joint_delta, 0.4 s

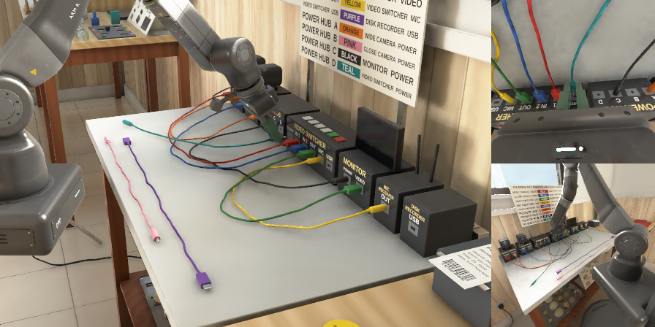R joints -32 46 94 -18 14 26, 600 240 50, 42 17 -89, -38 93 0, 10. Torso joints 430. Camera 549 -1052 534, -1 92 -40, 100 1 0

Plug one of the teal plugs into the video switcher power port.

R500506484511510488490
